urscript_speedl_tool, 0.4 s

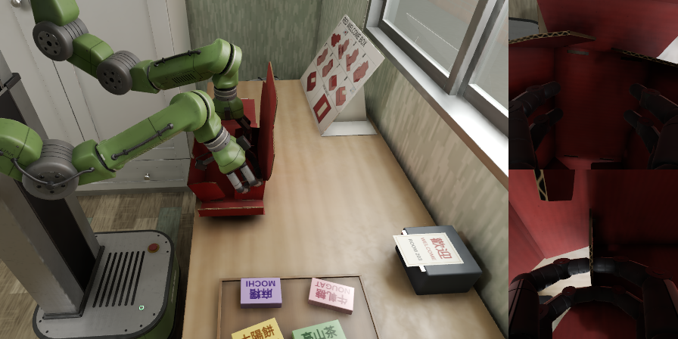R 2 580 632, 53 85 3, -6 0 100, 0, tips 18 -8 130, 18 6 130, -18 6 129, -18 -5 129. L -77 583 812, -1 100 0, 99 1 14, 81, tips 18 50 147, 18 -47 146, -18 -46 146, -18 48 146. Base. Camera 646, 0 65 76, 100 0 0

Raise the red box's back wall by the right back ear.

speedl(in_tool([0.000, 0.000, -0.001, 0.00, 0.00, 0.00]), a=5) # right
rq_move(255) # right
set_thumb([0.000, 0.000, 0.000]) # right
set_index([0.000, 0.000, 0.000]) # right
set_middle([0.000, 0.000, 0.000]) # right
set_ring([0.000, 0.000, 0.000]) # right
speedl(in_tool([0.028, -0.003, -0.065, -0.02, 0.01, -0.66]), a=5) # left
rq_move(150) # left
set_thumb([0.000, -0.027, -0.017]) # left
set_index([0.000, 0.034, -0.029]) # left
set_middle([0.000, 0.036, -0.030]) # left
set_ring([0.000, -0.037, -0.033]) # left
set_base([0.000, 0.000, 0.000])
